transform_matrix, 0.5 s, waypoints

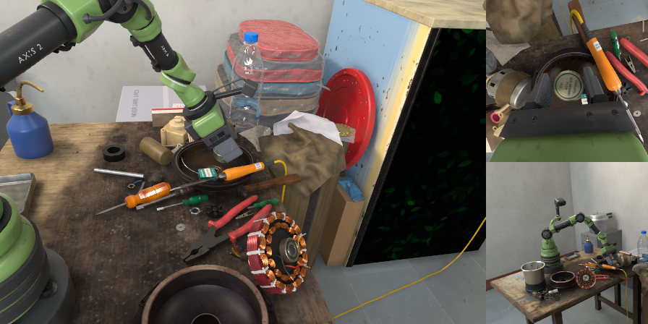R 449 -45 78, 39 -40 -83, -71 -71 0, 52. Camera -67 -388 455, 71 42 -56, 55 -83 7
matrix: 0.585 -0.708 0.395 0.449 -0.586 -0.706 -0.398 -0.045 0.560 0.001 -0.828 0.078; gripper: 0.052

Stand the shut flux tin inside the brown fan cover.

matrix: 0.585 -0.708 0.395 0.449 -0.585 -0.706 -0.398 -0.045 0.561 0.001 -0.828 0.048; gripper: 0.042
